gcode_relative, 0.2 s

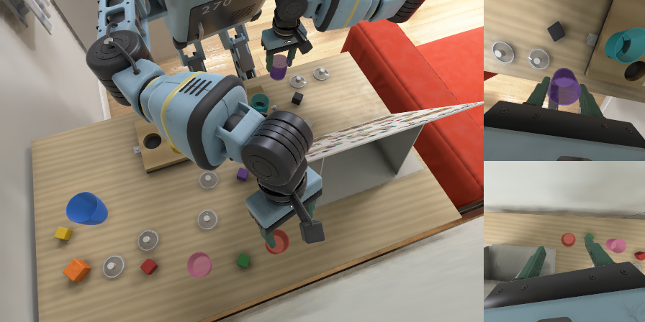R 735 -210 229, 34 3 -94, 12 -99 1, 76. L 298 56 91, -1 0 -100, -15 -99 0, 54. Base. Camera 784 -329 732, -37 19 -91, 48 88 -1

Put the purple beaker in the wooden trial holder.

T2 G91 G1 X-6.1 Y-44.9 Z1.5 A0.2 B0.1 C0.0 S44.9
